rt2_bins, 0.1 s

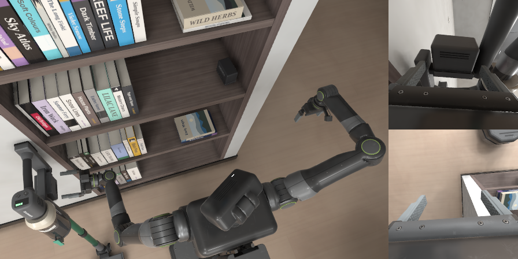R 396 -563 1079, 0 0 -100, 0 100 0, 110. L 450 639 933, 5 96 29, -98 0 17, 110. Camera -32 215 2300, 39 -17 -91, -30 -95 5

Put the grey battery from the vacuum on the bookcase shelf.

0 128 128 128 128 128 128 0 128 132 130 128 128 128 0
